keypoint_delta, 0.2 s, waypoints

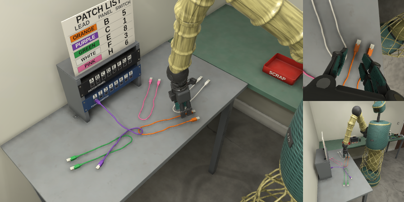R 126 987 909, 16 99 6, 35 0 -94, 45. Base. Camera 1029, -1 72 70, 100 2 0

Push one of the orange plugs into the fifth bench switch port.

R490502491502501473482501523 B500500500
